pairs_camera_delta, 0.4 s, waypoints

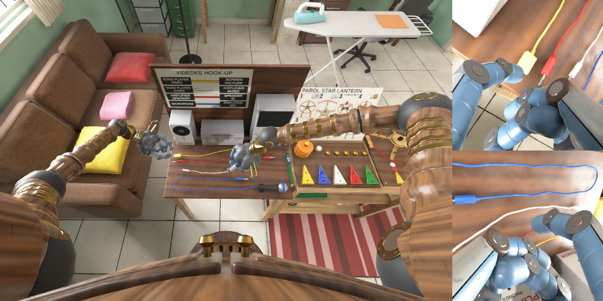R 29 82 944, -49 46 74, -68 -73 1, 0, tips 0 21 147, 20 0 178, 0 -24 106, -20 0 179. L -319 6 1091, 64 40 65, 77 -29 -57, 0, tips 0 -21 146, 20 0 179, 0 24 107, -19 0 179. Base. Head 0 60. Camera 1008, 0 -49 -87

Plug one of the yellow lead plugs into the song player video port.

R: position x=+0 y=+0 z=+0 thumb thumb_x=+0 thumb_y=+7 thumb_z=-11 index index_x=+0 index_y=+0 index_z=+0 middle middle_x=+0 middle_y=-2 middle_z=+7 ring ring_x=+0 ring_y=+0 ring_z=+0 | L: position x=+16 y=+6 z=+9 rotation rx=+0.4 ry=-0.8 rz=-1.6 thumb thumb_x=+0 thumb_y=-7 thumb_z=-8 index index_x=+0 index_y=+0 index_z=+0 middle middle_x=+0 middle_y=+2 middle_z=+7 ring ring_x=+0 ring_y=+0 ring_z=+0 | base forward=+0 left=+0 turn_left=+0.0 | head pan=+0.2 tilt=+0.0
